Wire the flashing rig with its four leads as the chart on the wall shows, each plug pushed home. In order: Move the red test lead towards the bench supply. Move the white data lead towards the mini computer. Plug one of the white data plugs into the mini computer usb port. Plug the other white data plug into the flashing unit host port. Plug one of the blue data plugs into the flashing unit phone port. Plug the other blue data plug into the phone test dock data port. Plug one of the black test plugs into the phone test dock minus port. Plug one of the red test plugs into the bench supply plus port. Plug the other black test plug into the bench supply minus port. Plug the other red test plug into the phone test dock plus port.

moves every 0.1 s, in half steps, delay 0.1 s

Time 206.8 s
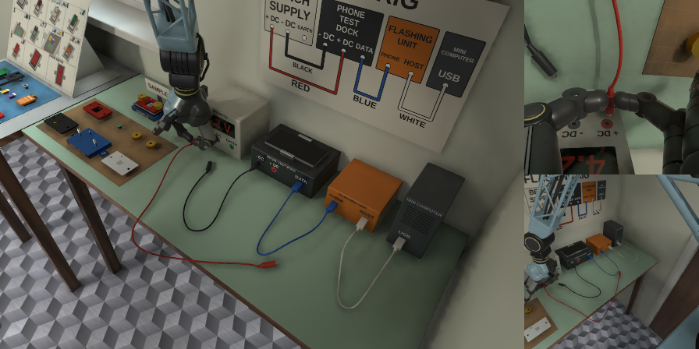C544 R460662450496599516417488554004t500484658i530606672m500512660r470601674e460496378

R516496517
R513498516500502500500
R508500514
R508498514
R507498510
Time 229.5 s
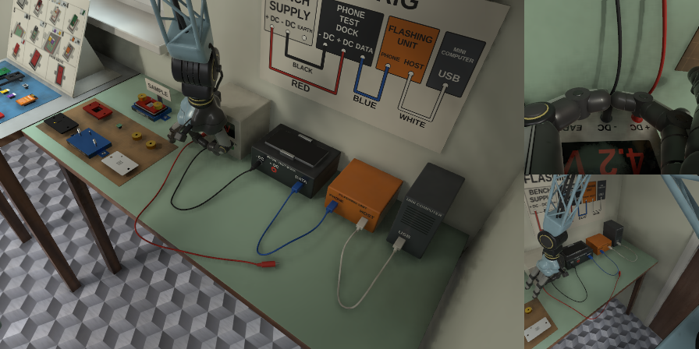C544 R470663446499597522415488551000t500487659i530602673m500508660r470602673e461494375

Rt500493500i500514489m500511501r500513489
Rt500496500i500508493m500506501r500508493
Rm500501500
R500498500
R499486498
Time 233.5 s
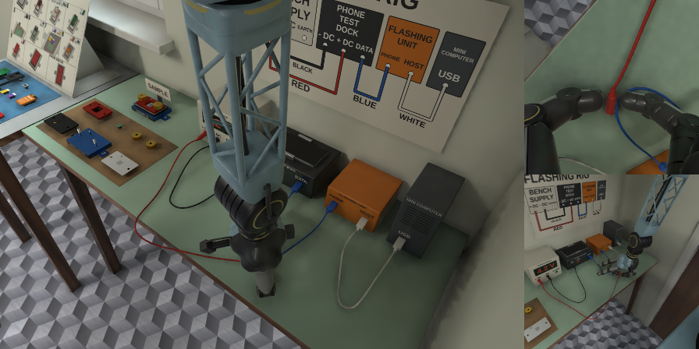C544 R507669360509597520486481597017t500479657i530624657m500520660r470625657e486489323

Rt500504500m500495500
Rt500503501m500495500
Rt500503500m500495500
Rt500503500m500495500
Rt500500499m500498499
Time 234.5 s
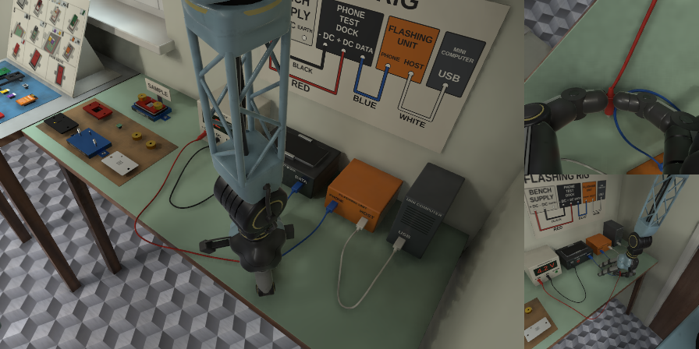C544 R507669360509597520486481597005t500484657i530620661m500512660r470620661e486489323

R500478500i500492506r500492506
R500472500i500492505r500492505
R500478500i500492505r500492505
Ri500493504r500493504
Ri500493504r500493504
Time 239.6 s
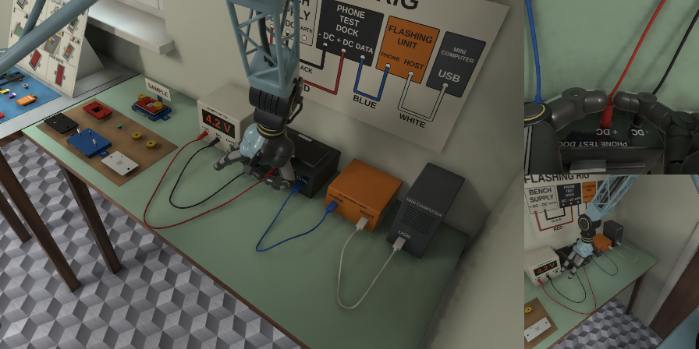C544 R507663416494599515414487549005t500484658i530613666m500512661r470614666e489501341

R501498502t500499499m500497499
R502498504t500505496i500498502m500490494r500499501
R502496506t500511492i500494505m500481487r500495504
R504496509t500516490i500493506m500475482r500491507
R505496511i500492506m500476483r500492507
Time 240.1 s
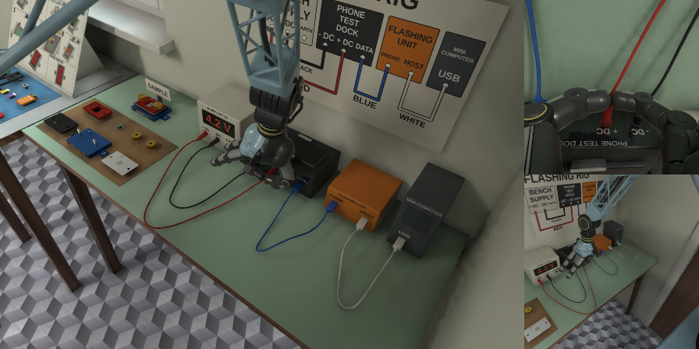C544 R508663416494599515414487549000t500486658i530623659m500508660r470623658e489501341

R506496513i500492506r500492506
R508496514i500492506r500492506
R508496514t500516490i500492505r500492505
R506496515i500492505r500492505
R506496515i500492505r500492505
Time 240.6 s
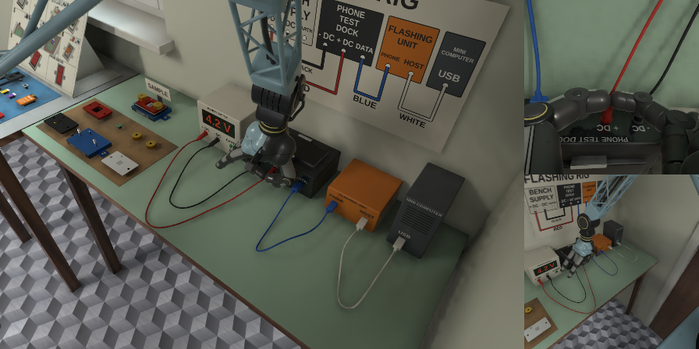C544 R508662417494599515414487550000t500486659i530611668m500508660r470610668e489501341

R508496514i500492505r500492505
R508496514i500492505r500493504
R507496512i500492504r500496502
R505498507
R503500501t500516489r500498500
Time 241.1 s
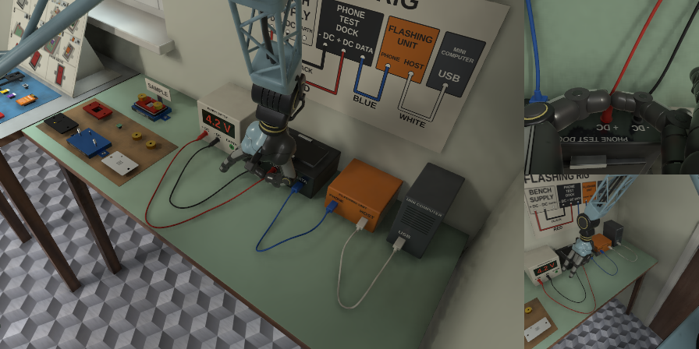C544 R508662417494599514414487550000t500487659i530599675m500508661r470600675e489502342

R498500496i500497501r500498501
R498500494
Rr500497501
hold
hold
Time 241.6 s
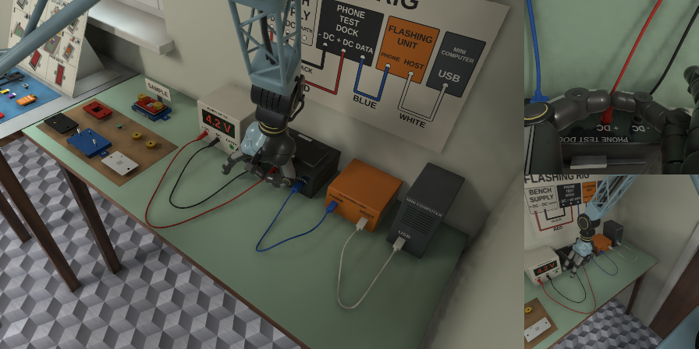C544 R508662417494599515414487549000t500487659i530594676m500508661r470596676e489501341

Rt500514491i500503499m500478485r500503499
Rt500506495i500514492m500490492r500514493
Rt500497498i500521487m500504498r500521488
Rt500494499i500525484m500510499r500517490
Rt500493500i500519487m500511500r500516489
Ri500512491m500509501r500512490
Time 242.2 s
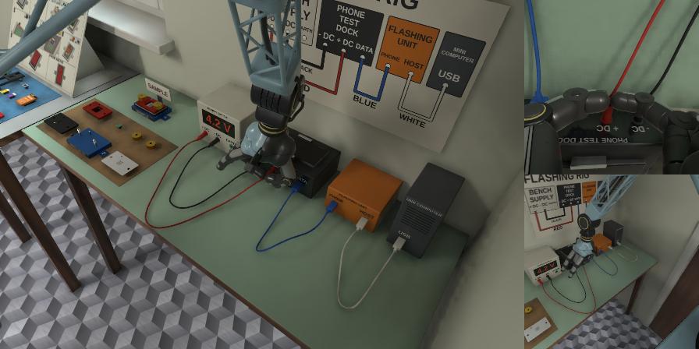C544 R508662417494599515414487549003t500485657i530613666m500511659r470613666e489501341

Rt500497501m500503501r500507494
Rt500499500r500505496
R497492499r500505496
R497480497m500499500r500502498
R490462487499500498500r500501499
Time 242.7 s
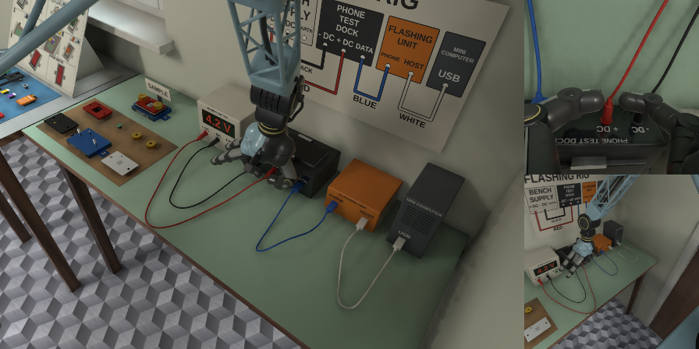C544 R508662416494599515414487549016t500480658i530625657m500518660r470624658e489501341

R479446472497500499500r500501499
R464436452495498498500t500497500m500504500
R453438436492498497500t500493500m500507500
R442442427492500497500t500490501m500510500
R439444424490500498500t500490500m500510500
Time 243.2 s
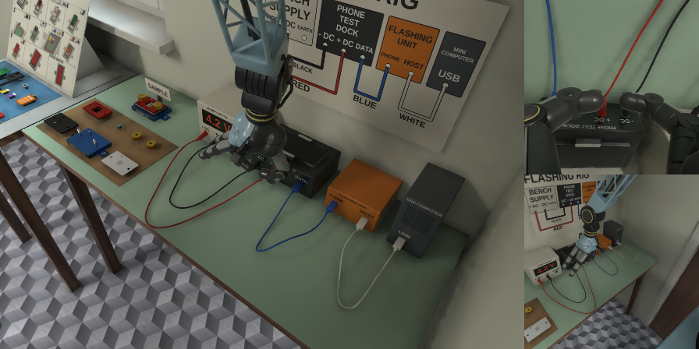C544 R503650409496599513413490549017t500479658i530625657m500519660r470623658e480486335

R441444423488500498500
R441444423488500498500t500495500
R442446427488500498500
R448450431491500500500t500499500
R458460444491500500500
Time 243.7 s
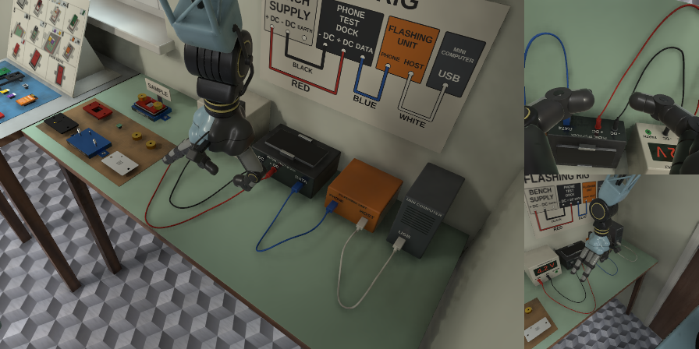C544 R486635388499600505413497550039t500468658i530625657m500530660r470623658e462467328

R469472459
R482484477
R494494492498500501500
hold
hold
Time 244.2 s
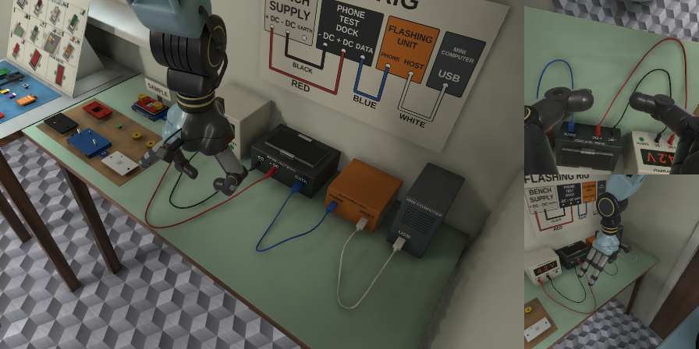C544 R479628379500600501413500550040t500467658i530625657m500530660r470623658e453460323

hold
R499500498
hold
hold
hold
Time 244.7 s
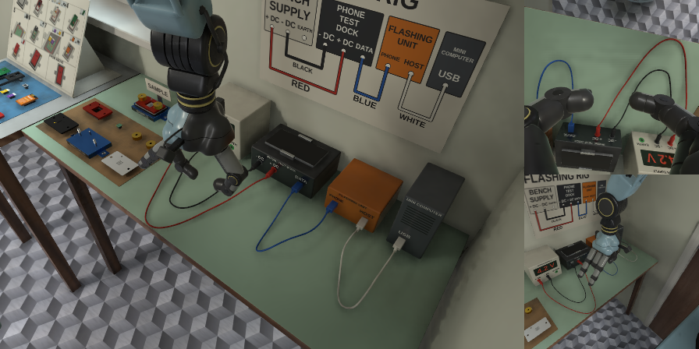C544 R479628379500600500413500550040t500467658i530625657m500530660r470623658e453460324

hold
hold
hold
hold
hold
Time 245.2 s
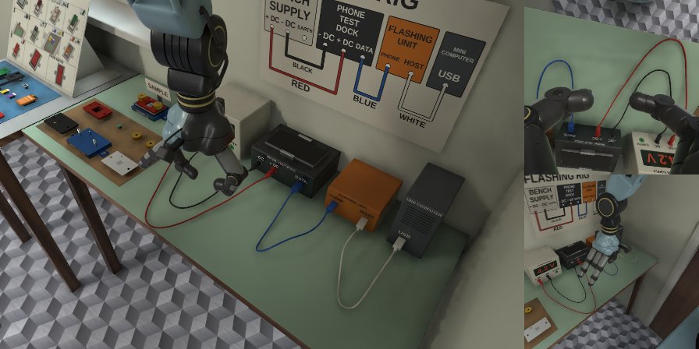C544 R479628379500600500413500550040t500467658i530625657m500530660r470623658e453460324

done
